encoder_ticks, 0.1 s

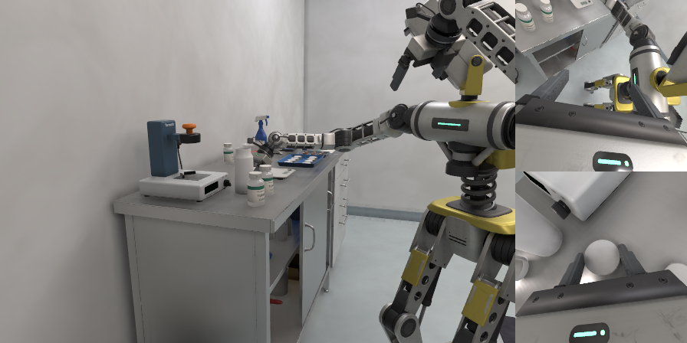R joints 16 68 -3 64 -89 54 -37, 507 -608 922, 71 8 -69, 11 -99 0, 61. L joints 99 36 -47 99 -43 93 -7, 311 56 1289, -27 -70 -66, -96 15 23, 110. Torso joints 412. Camera 1023 721 1257, -39 -90 -21, -92 40 -2
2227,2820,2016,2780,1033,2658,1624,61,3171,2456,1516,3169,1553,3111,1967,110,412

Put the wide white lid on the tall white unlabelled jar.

2228,2826,2017,2785,1034,2662,1630,48,3171,2457,1516,3169,1554,3111,1967,110,412
